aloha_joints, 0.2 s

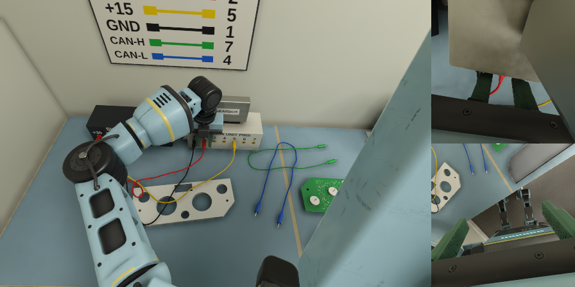R joints 165 2 -76 71 -50 115 -97, 365 29 438, 0 0 -100, 0 -100 0, 110. L joints 112 59 -76 89 85 -96 49, 550 401 61, 0 0 -100, 34 -94 1, 28. Torso joints 352. Base. Camera 118 225 662, 58 18 -79, 36 -93 5
[1.951, 1.036, -1.326, 1.556, 1.488, -1.670, 0.855, 0.26, 2.873, 0.043, -1.321, 1.235, -0.872, 2.007, -1.687, 1.00, 0.352, 0.000, 0.000, 0.000]

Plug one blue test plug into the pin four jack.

[1.986, 1.032, -1.302, 1.580, 1.510, -1.727, 0.753, 0.26, 2.872, 0.042, -1.322, 1.234, -0.873, 2.007, -1.688, 1.00, 0.352, 0.000, 0.000, 0.000]
